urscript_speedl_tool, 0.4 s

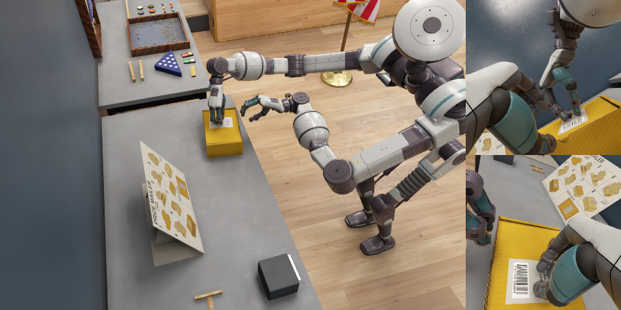R -83 1197 1381, 11 99 -6, -30 -2 -95, 15, tips 22 40 153, 30 76 154, 6 76 154. L 50 1165 1369, -76 63 -13, 62 77 11, 45, tips 21 -26 153, 29 -91 154, 6 -91 155. Base. Camera 1303, -1 72 69, 100 2 0

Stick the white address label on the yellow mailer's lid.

speedl(in_tool([0.003, 0.000, -0.025, 0.00, 0.00, 0.00]), a=5) # right
rq_move(210) # right
set_thumb([0.000, 0.000, 0.000]) # right
set_index([0.000, 0.000, 0.000]) # right
set_middle([-0.001, 0.002, 0.002]) # right
speedl(in_tool([-0.198, -0.010, -0.094, -0.23, -0.01, -0.01]), a=5) # left
rq_move(122) # left
set_thumb([0.000, 0.012, 0.000]) # left
set_index([0.000, -0.011, 0.000]) # left
set_middle([0.000, -0.011, 0.000]) # left
set_base([0.000, 0.000, 0.000])
